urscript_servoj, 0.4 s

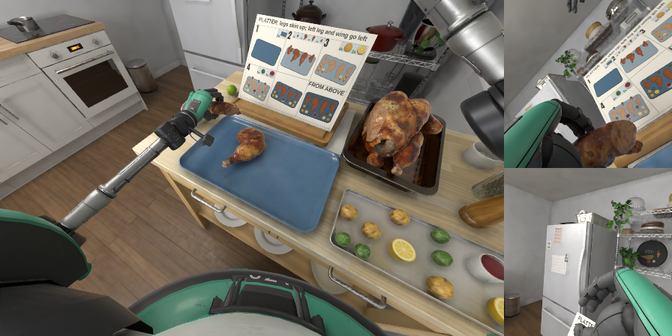R joints 91 17 -61 62 55 -35 51, 723 34 430, 44 65 -62, 83 -3 55, 22, tips 15 28 125, 24 65 125, 6 65 125, -10 40 66, -22 39 59. L joints 18 41 -24 98 -12 -10 52, 625 218 109, 77 -18 -61, -58 20 -79, 35, tips 16 -17 124, 23 -69 125, 7 -64 124, -10 -43 56, -22 -42 51. Torso joints 331. Base. Head 9 50. Camera 96 11 479, 59 10 -80, 15 -99 -1
servoj([1.5847, 0.2914, -1.0601, 1.0833, 0.9657, -0.6136, 0.8949]) # right
rq_move(197) # right
set_thumb([0.015, 0.028, 0.125]) # right
set_index([0.024, 0.065, 0.125]) # right
set_middle([0.006, 0.065, 0.125]) # right
set_ring([-0.010, 0.040, 0.066]) # right
set_little([-0.022, 0.039, 0.059]) # right
servoj([0.3125, 0.7119, -0.4215, 1.7153, -0.2074, -0.1742, 0.9077]) # left
rq_move(163) # left
set_thumb([0.016, -0.017, 0.124]) # left
set_index([0.023, -0.069, 0.125]) # left
set_middle([0.007, -0.064, 0.124]) # left
set_ring([-0.010, -0.043, 0.056]) # left
set_little([-0.022, -0.042, 0.051]) # left
set_torso([0.331])
set_base([0.000, 0.000, 0.0000])
set_head([0.1501, 0.8805])

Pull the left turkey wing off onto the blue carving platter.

servoj([1.5840, 0.2940, -1.0597, 1.0874, 0.9647, -0.6144, 0.8968]) # right
set_ring([-0.010, 0.040, 0.067]) # right
set_little([-0.021, 0.039, 0.060]) # right
servoj([0.2365, 0.6052, -0.3281, 1.7262, -0.2761, -0.1798, 0.8935]) # left
rq_move(203) # left
set_thumb([0.019, -0.054, 0.113]) # left
set_index([0.021, -0.053, 0.120]) # left
set_middle([0.005, -0.048, 0.117]) # left
set_little([-0.021, -0.041, 0.051]) # left
